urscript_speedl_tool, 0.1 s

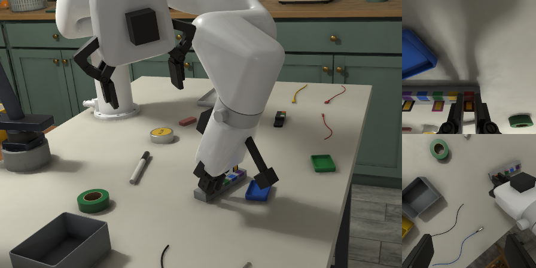R -94 201 671, 5 99 13, 91 -9 40, 89. L -10 412 789, -31 91 29, -67 0 -74, 15. Camera 1276, -3 38 92, 100 7 0

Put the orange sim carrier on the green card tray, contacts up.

speedl(in_tool([0.000, 0.000, 0.000, 0.00, 0.00, 0.00]), a=5) # right
rq_move(0) # right
speedl(in_tool([-0.008, 0.000, -0.018, 0.00, 0.00, 0.00]), a=5) # left
rq_move(242) # left
